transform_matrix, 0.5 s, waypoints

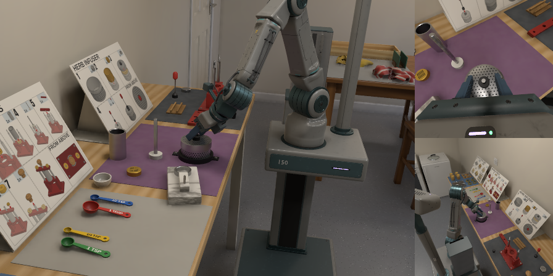R 313 -355 80, -32 -59 -74, -87 49 -1, 50. Base. Camera 1668 -102 651, -91 -14 -39, -17 98 4
matrix: -0.365 -0.873 -0.324 0.313 -0.643 0.488 -0.590 -0.355 0.673 -0.007 -0.739 0.080; gripper: 0.050
base: 0.000 0.000 0.000

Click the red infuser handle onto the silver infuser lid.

matrix: -0.365 -0.873 -0.324 0.312 -0.643 0.488 -0.590 -0.356 0.673 -0.007 -0.739 0.094
